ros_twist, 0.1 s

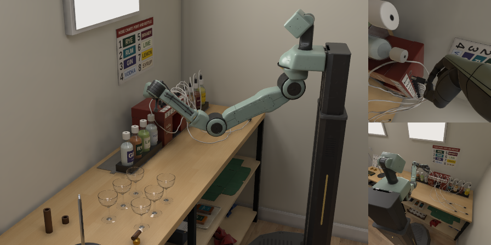R 744 -85 282, -35 -83 -44, 92 -40 1, 0, tips 23 45 128, 26 63 131, 8 54 76, -13 51 67. Base. Camera 155 2368 1125, 17 -91 -37, -98 -19 0

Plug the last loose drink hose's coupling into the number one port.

twist: {linear: {x: 0.039, y: -0.100, z: -0.030}, angular: {x: -0.45, y: 0.27, z: -0.19}}
gripper: {position: 0.000}
thumb: {thumb_x: 0.000, thumb_y: 0.000, thumb_z: 0.000}
index: {index_x: 0.000, index_y: 0.000, index_z: 0.000}
middle: {middle_x: 0.000, middle_y: 0.000, middle_z: 0.000}
ring: {ring_x: 0.000, ring_y: 0.000, ring_z: 0.000}
cmd_vel: {linear: {x: 0.000, y: 0.000}, angular: {z: 0.00}}
